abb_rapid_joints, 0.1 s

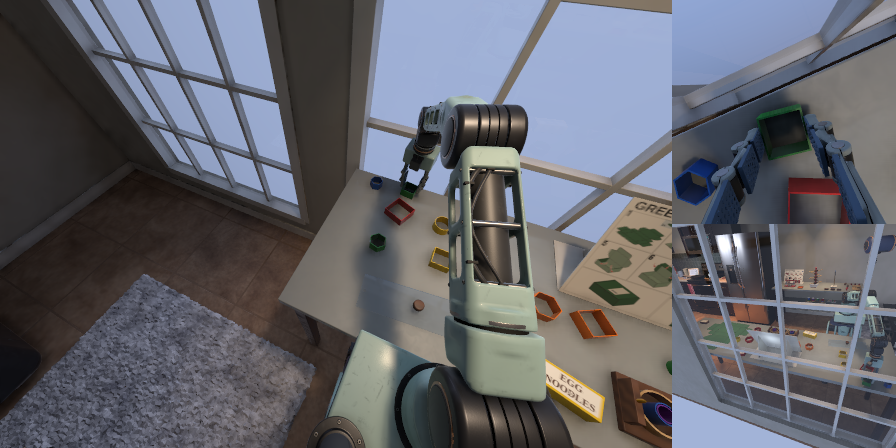R joints -18 64 -4 59 1 51 25, 685 176 45, 11 -1 -99, -16 -99 0, 49. Torso joints 385. Base. Camera -15 165 710, 52 24 -82, 41 -91 0
MoveAbsJ [-18.0,64.0,-3.9,59.3,1.3,50.9,24.8], vmax, fine, tool0;
g_MoveTo 48.7;
Set_torso [385.0];
Set_base [0.0,0.0,0.0];

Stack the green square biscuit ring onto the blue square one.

MoveAbsJ [-18.0,63.3,-3.9,59.6,1.3,51.3,24.8], vmax, fine, tool0;
g_MoveTo 38.4;
